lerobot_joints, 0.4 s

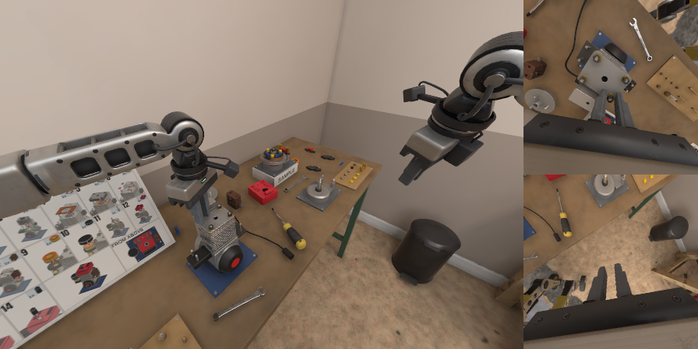R joints 131 76 -113 116 -89 92 18, 409 -362 317, 28 -11 -95, 32 -93 20, 15. L joints 87 23 -85 84 -93 94 125, 486 73 198, 0 0 -100, -89 45 0, 15. Torso joints 448. Base. Camera 128 -14 541, 82 -13 -55, -16 -99 0
{"right_j1.pos": 131.4, "right_j2.pos": 75.8, "right_j3.pos": -113.2, "right_j4.pos": 116.4, "right_j5.pos": -89.0, "right_j6.pos": 92.3, "right_j7.pos": 18.0, "right_grip.pos": 14, "left_j1.pos": 87.1, "left_j2.pos": 22.5, "left_j3.pos": -84.9, "left_j4.pos": 84.3, "left_j5.pos": -92.9, "left_j6.pos": 93.5, "left_j7.pos": 124.8, "left_grip.pos": 14, "t1.pos": 448.0, "forward.pos": 0.0, "left.pos": 0.0, "turn_left.pos": 0.0}

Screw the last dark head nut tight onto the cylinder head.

{"right_j1.pos": 131.4, "right_j2.pos": 75.8, "right_j3.pos": -113.2, "right_j4.pos": 116.4, "right_j5.pos": -89.0, "right_j6.pos": 92.2, "right_j7.pos": 18.0, "right_grip.pos": 14, "left_j1.pos": 87.2, "left_j2.pos": 22.7, "left_j3.pos": -85.0, "left_j4.pos": 84.7, "left_j5.pos": -92.7, "left_j6.pos": 93.6, "left_j7.pos": 108.9, "left_grip.pos": 0, "t1.pos": 448.0, "forward.pos": 0.0, "left.pos": 0.1, "turn_left.pos": 0.0}
